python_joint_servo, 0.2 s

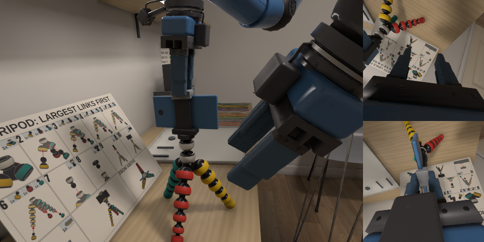R joints -39 48 61 -6 -106 -119, 569 156 1115, 10 -5 -99, 39 92 -1, 23. L joints 35 8 104 38 -98 -34, 512 353 1051, 49 -41 -77, 26 91 -32, 50. Torso joints 826. Base. Camera 589 593 1167, -3 -96 -26, -100 5 -8
right.servo_j([-0.685, 0.831, 1.058, -0.104, -1.845, -2.084])
right.gripper.move(0.023)
left.servo_j([0.614, 0.142, 1.818, 0.670, -1.706, -0.600])
left.gripper.move(0.050)
torso.move(0.826)
base.move(0.000, 0.000, 0.000)

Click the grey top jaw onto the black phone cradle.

right.servo_j([-0.684, 0.833, 1.016, -0.097, -1.812, -2.081])
right.gripper.move(0.001)
left.servo_j([0.614, 0.149, 1.806, 0.670, -1.704, -0.601])
base.move(0.000, 0.000, 0.001)
